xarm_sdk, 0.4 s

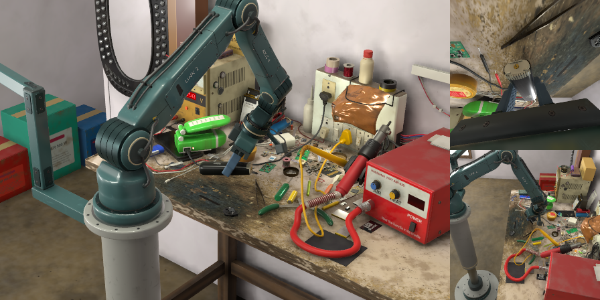R 430 89 44, -20 42 -89, -91 -42 0, 36. Camera -871 -970 940, 69 57 -45, 64 -77 1
arm.set_servo_cartesian([430.4, 88.9, 44.5, -179.9, 27.6, -64.9])
arm.set_gripper_position(280)

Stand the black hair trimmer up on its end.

arm.set_servo_cartesian([434.4, 83.1, 70.4, -180.2, 10.4, -68.6])
arm.set_gripper_position(0)
